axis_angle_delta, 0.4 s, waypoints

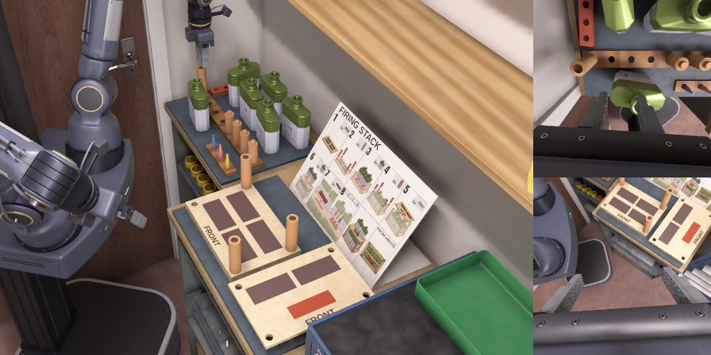R 349 -339 440, 10 54 -84, 98 -18 0, 110. L 259 545 219, 0 0 -100, 56 -83 0, 40. Base. Camera 789 -1114 1300, -14 73 -67, 98 20 1

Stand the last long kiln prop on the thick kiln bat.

right position: 0.0 0.0 0.0; rotation: -0.09 0.47 -0.88 0.1
left position: -3.0 7.3 -3.9; rotation: 0.04 -0.06 1.00 4.6
base: 0.0 0.0 0.0
